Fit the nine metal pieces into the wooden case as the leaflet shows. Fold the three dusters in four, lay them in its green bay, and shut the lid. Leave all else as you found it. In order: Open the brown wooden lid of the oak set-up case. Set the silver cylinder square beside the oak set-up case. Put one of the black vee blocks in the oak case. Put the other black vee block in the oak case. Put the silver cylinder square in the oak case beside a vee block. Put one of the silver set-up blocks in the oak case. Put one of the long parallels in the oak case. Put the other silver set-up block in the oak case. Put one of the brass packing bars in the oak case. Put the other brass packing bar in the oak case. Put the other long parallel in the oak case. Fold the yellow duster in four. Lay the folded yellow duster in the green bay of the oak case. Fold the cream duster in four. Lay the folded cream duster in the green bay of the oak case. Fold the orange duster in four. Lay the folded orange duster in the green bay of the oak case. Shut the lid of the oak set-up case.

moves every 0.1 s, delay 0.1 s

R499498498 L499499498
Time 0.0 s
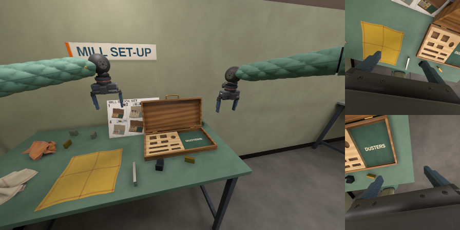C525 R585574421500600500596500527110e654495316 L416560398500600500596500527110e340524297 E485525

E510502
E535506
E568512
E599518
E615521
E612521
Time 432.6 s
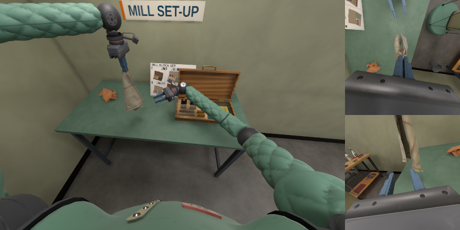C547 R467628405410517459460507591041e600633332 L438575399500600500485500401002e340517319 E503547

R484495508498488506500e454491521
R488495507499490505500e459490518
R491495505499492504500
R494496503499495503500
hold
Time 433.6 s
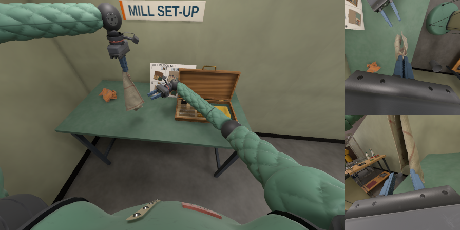C547 R461627409418508443444506582041e583630339 L439575399500600500485500401002e340517319 E503547

hold
R499499497
R497500494500500500497
R495500491
R493500489
R490501487500500500496
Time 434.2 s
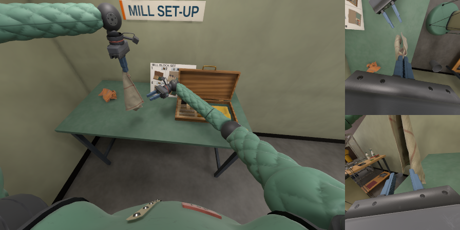C547 R459627407418508443444506582038e583631338 L439575399500600500485500401002e340517319 E503547

R487501486
R486500486
R485501486e488502501
R486500488e489500502
R489500490
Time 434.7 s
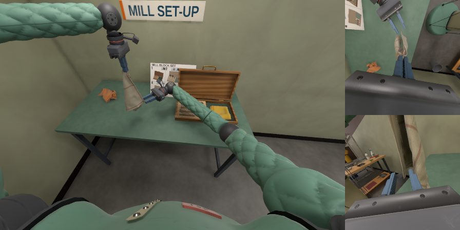C547 R452629400418508443444506582034e581634337 L439575399500600500485500401002e340517319 E503547

R492499492
R495499494
R498498496
hold
hold
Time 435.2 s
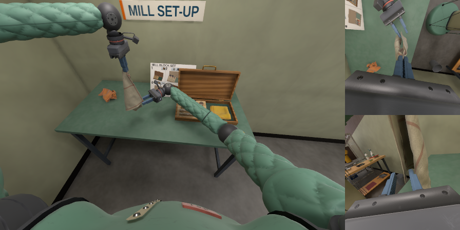C547 R448629398418508443444506582034e580635336 L439575399500600500485500401002e340517319 E503547

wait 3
R501498499
hold
hold
R501498499500500501488
hold
hold
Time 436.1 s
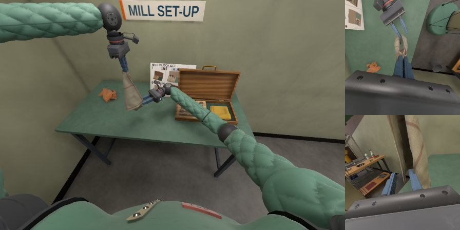C547 R448629398418508443443506582034e580635336 L439575399500600500485500401002e340517319 E503547

hold
hold
hold
R501498498501500500489
hold
hold
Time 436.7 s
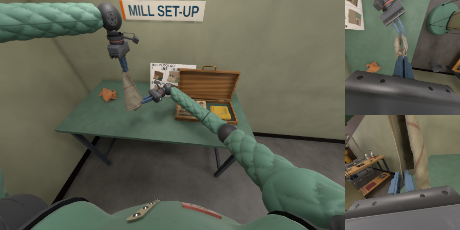C547 R448629398418508443443505582011e580635336 L439575399500600500485500401002e340517319 E503547

hold
R502498499500500500489
hold
hold
hold
hold
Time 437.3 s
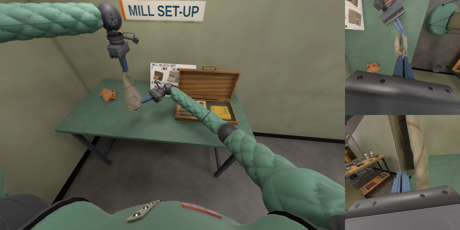C547 R448629398418508443443505582002e580635336 L439575399500600500485500401002e340517319 E503547

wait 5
R504496498500501498500 L500497498501500499500
R509493498501501496500 L497497498500499497500
R515488497502502494500 L495497498500499494500
R518485497503503492500 L493497498499499492500
R523482497504504489500e527478509 L491497498499500490500
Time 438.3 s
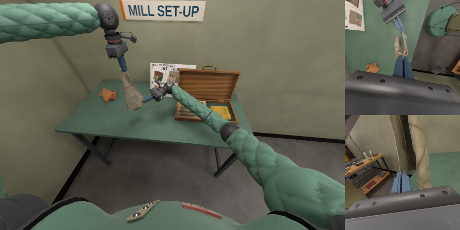C547 R451626397418513445445507583002e584633337 L437575399505600500486501401002e338519317 E503547

R526479496504504487500e530473511 L490498498499499488500
R526477496504504487500e529471511 L490500498499499487500
R525476496504504487500 L491502498499499488500
R524474497504504487500 L493504497499499488500
R523474497504504487500 L494505497499499488500e491515491
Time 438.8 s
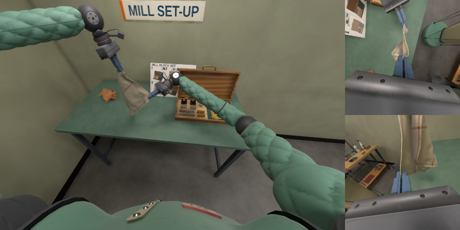C547 R463616396419534453454512588002e602620341 L432575399525597498488502401002e330527309 E503547

R522473497504504486500 L495507498499499487500e491514490
R520473496504505486500 L496509498499499487500
R518474496504505487500 L499510497499499487500
R518474497504504487500 L499511497500499487500
R516474497504504487500e508462511 L501514497499499487500
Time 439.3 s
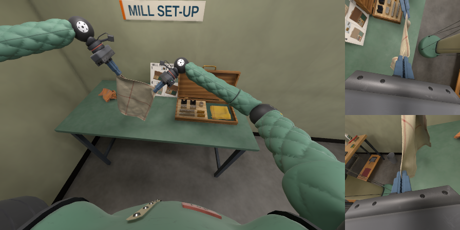C547 R473604395426556462465515592002e615603345 L429580398546589497490502401002e323534301 E503547

R514474497504504487500 L502515497499499488500
R513475497505505486500 L504516498499499488500
R511476496505504486500 L506518497499499487500
R510477497504504486500 L507519497499499487500
R507478497504504487500 L509520497499499488500
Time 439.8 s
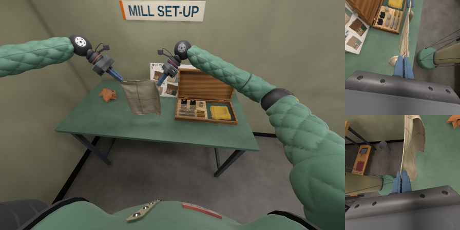C547 R480592394440575473476515596002e620583349 L430589397565576497492502400002e320543296 E503547

R506479498504505487500 L511521497499499488500e501514504
R504481497504505487500 L513522496499499487500e503514507
R502482497504505487500 L514521496499499487500
R501483497504504486500 L515522496499499488500
R499484497504504486500 L517522496499499488500
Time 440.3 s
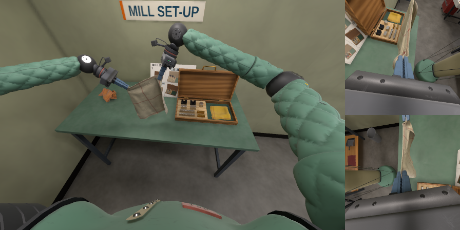C547 R482583393457589483487513598002e618566353 L436600396580559496494502400002e319551295 E503547

R498486498505504486500 L520523496500499487500
R496488498505505487500e477471510 L521523496499499487500
R495490498504505487500e476471509 L522522496499499488500
R494491497504504487500 L524520496499499488500e509521515
R493492497504504487500 L525520495499499488500
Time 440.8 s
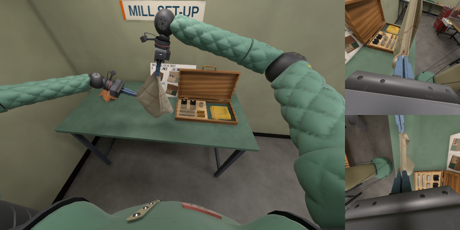C547 R480577393479597492498507600002e609550357 L445612395592540497496502400002e321560297 E503547

R493493498504504489500 L522516496499499490500
R494496498503504490500 L520514496500499492500e511529513
R495496498503502493500 L516511497500499493500e509528509
R498496498502502495500 L511507497500499495500e508526506
L506503498500500498500e506517505
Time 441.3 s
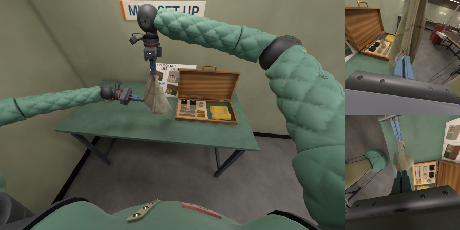C547 R476575392498600499505501600002e598539360 L455620394597523498498501400002e324572301 E503547

R501496498
L502500498
hold
hold
hold
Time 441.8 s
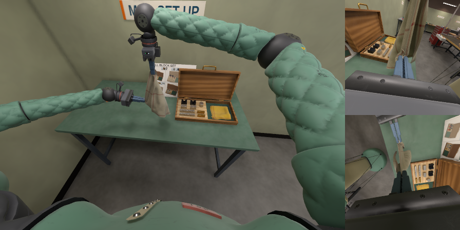C547 R476575392500600500506500600002e597538360 L457621394598520499498501400002e324575301 E503547

hold
hold
hold
hold
hold
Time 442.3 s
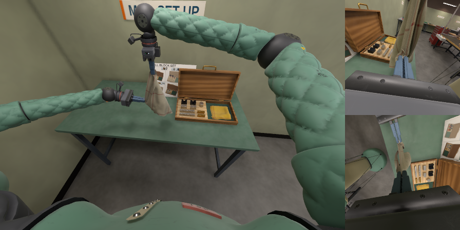C547 R476575392500600500506500600002e597538360 L457621394598520499498501400002e325575301 E503547

hold
hold
hold
hold
L502497498500500501513
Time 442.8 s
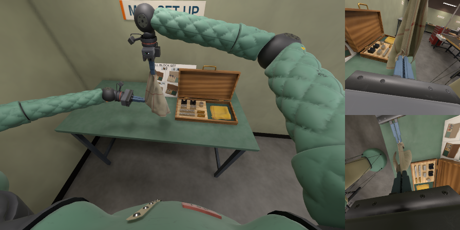C547 R475575392500600500506500600002e597538360 L457621394598520499498501400002e324575301 E503547

L503495498500500501538e504506505
L502495498e504508504
L501495499e504509504
L497497499e503509502
L492498499e502509500
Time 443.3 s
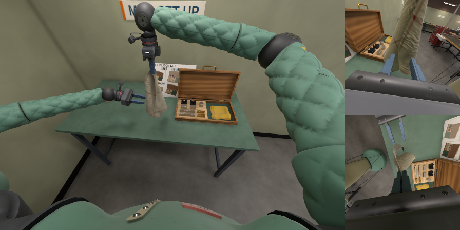C547 R476574392500600500506500600002e597538360 L457620394598521499498501400040e324577300 E503547

L485497500e500511495
L480498500e499511493
L474501499500500501500e497513488
L472505498500498502500e497515486
L471512497499495505500e495514482
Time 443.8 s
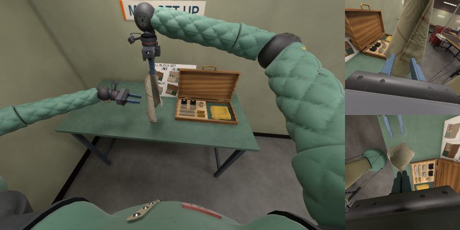C547 R476575392500600500506500600002e597538360 L448620394598521499498501400040e322580294 E503547

L475518496499493507500e495511483
L479520495499493508500e495504486
L484517495500494507500e497500492
L488513496500496506500
L493509497500497504500
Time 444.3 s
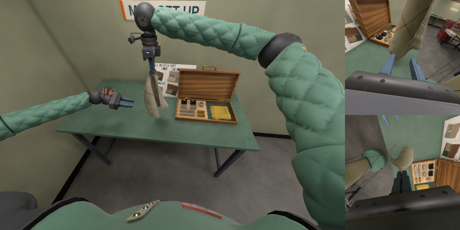C547 R476574393500600500506500600002e597538361 L436629393594532508509500400040e318582284 E503547

L497504498
hold
hold
hold
hold
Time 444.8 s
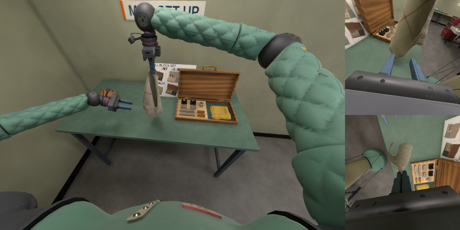C547 R476575393500600499506501600002e597538361 L433632392593535511511500401040e317581282 E503547

hold
hold
hold
hold
hold
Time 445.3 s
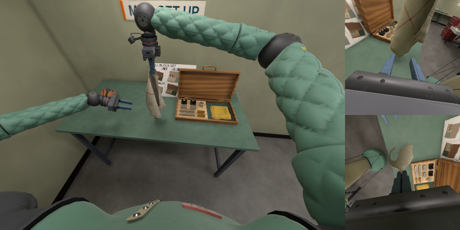C547 R476575393500600500506500600002e597538361 L433632392593535511511500401040e317581282 E503547

hold
hold
hold
hold
hold
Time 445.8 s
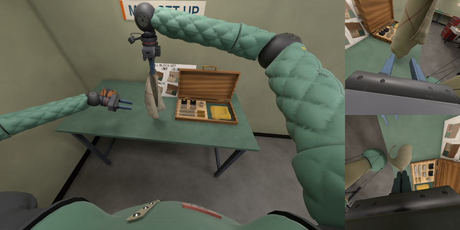C547 R476575393500600500506500600002e597538361 L433632392593535511511500401040e317581282 E503547

hold
hold
hold
hold
hold
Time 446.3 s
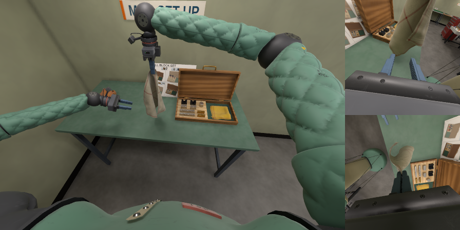C547 R476575393500600500506500600002e597538361 L433632392593535511511500401040e317581282 E503547

hold
hold
hold
hold
hold
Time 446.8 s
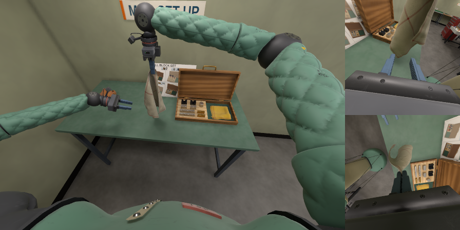C547 R476575393500600500506500600002e597538361 L433632392593535511511500401040e317581282 E503547

hold
hold
hold
hold
hold
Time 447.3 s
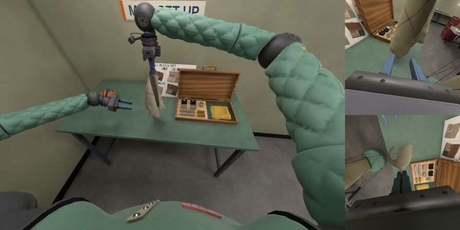C547 R476575393500600500506500600002e597538361 L433632392593535511511500401040e317581282 E503547

hold
hold
hold
hold
hold
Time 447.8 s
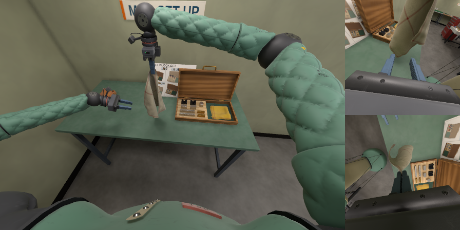C547 R476575393500600500506500600002e597538361 L433632392593535511511500401040e317581282 E503547

hold
hold
hold
hold
hold
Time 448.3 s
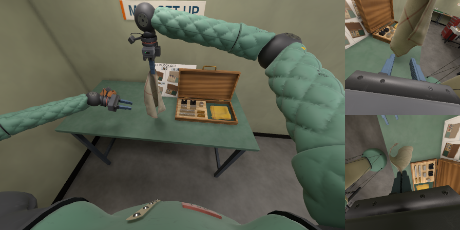C547 R476575393500600500506500600002e597538361 L433632392593535511511500401040e317581282 E503547

hold
hold
hold
hold
hold
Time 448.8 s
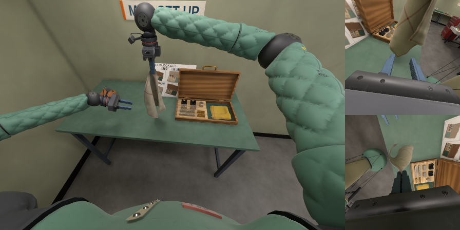C547 R476575393500600500506500600002e597538361 L433632392593535511511500401040e317581282 E503547

hold
hold
hold
hold
hold
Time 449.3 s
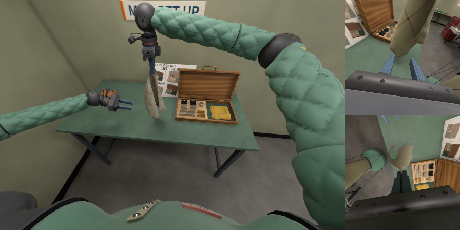C547 R476575393500600500506500600002e597538361 L433632392593535511511500401040e317581282 E503547

hold
hold
hold
hold
hold
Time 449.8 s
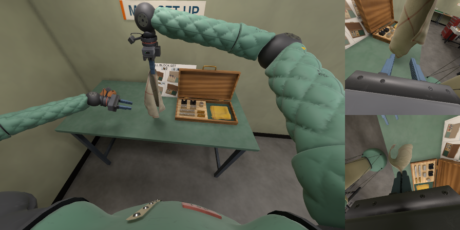C547 R476575393500600500506500600002e597538361 L433632392593535511511500401040e317581282 E503547

hold
R500499500500498500500
R499499501500496500500
R498499502500493500500
R498498503501490500500
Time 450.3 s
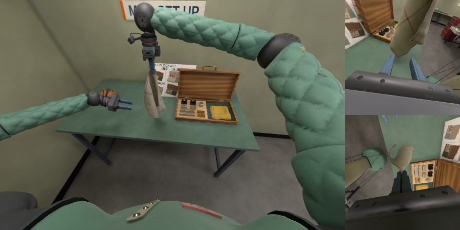C547 R475575393500600499503501600002e596538361 L433632392593535511511500401040e317581282 E503547

R497499505501487500500
R496499506500485500500
R495499506500485500500
R495499506501485500500
R495499506501484500500
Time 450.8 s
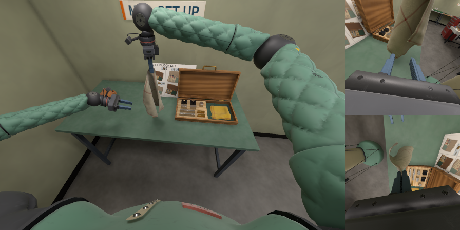C547 R473575396500600499481501598002e593539362 L433632392593535511511500401040e317581282 E503547

R495498507500484500500
R495498507500485500500
R496499506500485500500e486501503
R496499506500485500500
R496498506501485501500
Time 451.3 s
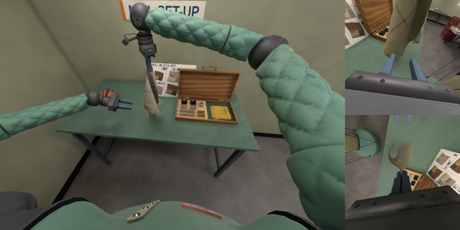C547 R470575400501600500455501589002e589540363 L433632392593535511511500401040e317581282 E503547

R495499506501485501500
R495499507500485500500
R495499507500485500500
R495499506500484500500
R496499506500484500500
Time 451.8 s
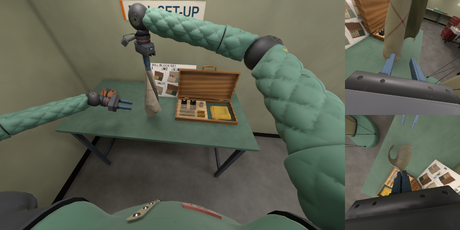C547 R467576405500600500432500574002e585540363 L433632392593535511511500401040e317581282 E503547

R496498506500484500500
R496498507501485500500e485500502
R495499507501485500500
R496499505500487500500
R497499504500488500500
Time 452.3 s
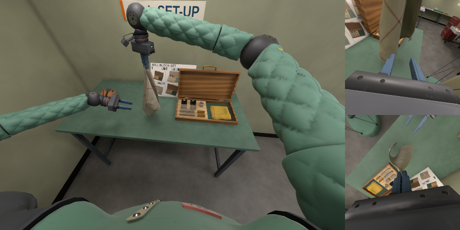C547 R464576409501600501415500552002e581540364 L434632392593535511511500401040e317581282 E503547

R498498503500491501500
R499498501500494501500
R500498500500497500500
hold
hold
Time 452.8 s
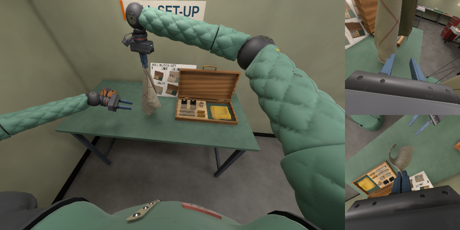C547 R463576411500600500408500540002e579541364 L434632392593535511511500401040e317580282 E503547

hold
hold
hold
hold
hold
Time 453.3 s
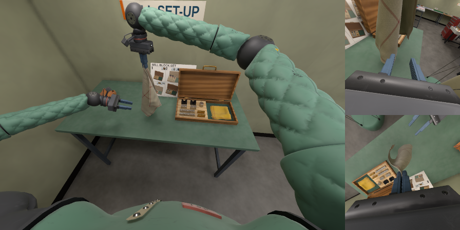C547 R462576411501600500408500540002e579540364 L434632392593535511511500401040e317580282 E503547

hold
hold
hold
hold
hold
